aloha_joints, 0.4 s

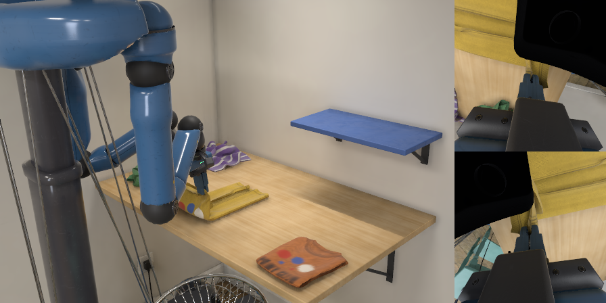R joints -34 -9 129 -5 -113 -58, 339 -64 117, 15 0 -99, 99 0 15, 7. L joints -35 -9 129 -6 -113 -58, 339 61 117, 16 0 -99, -99 0 -16, 2. Torso joints 670. Base. Camera -617 -1297 815, 62 71 -34, 75 -67 -4
[-0.606, -0.161, 2.259, -0.098, -1.964, -1.009, 0.03, -0.593, -0.159, 2.259, -0.091, -1.974, -1.016, 0.07, 0.670, 0.000, 0.000, 0.000]

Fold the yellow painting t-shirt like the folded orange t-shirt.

[-0.555, -0.095, 2.204, -0.093, -1.969, -1.058, 0.00, -0.544, -0.091, 2.202, -0.087, -1.979, -1.063, 0.07, 0.670, 0.000, 0.000, 0.000]
